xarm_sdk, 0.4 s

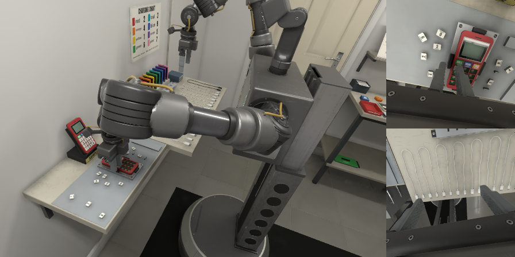R 422 -178 276, 0 0 -100, 0 -100 0, 110. L 522 298 44, 0 0 -100, -8 -100 0, 20. Base. Camera 208 790 645, 10 -80 -59, -97 -22 14
right.set_servo_cartesian([422.3, -178.3, 276.3, -180.0, 0.0, 0.0])
right.set_gripper_position(850)
left.set_servo_cartesian([521.6, 298.5, 44.3, 179.9, 0.1, -4.7])
left.set_gripper_position(158)
base.move(0.0, 0.0, 0.0)

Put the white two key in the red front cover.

right.set_servo_cartesian([421.6, -178.6, 276.5, -180.0, 0.0, 0.0])
left.set_servo_cartesian([522.9, 320.8, 49.0, 179.9, 0.0, 30.5])
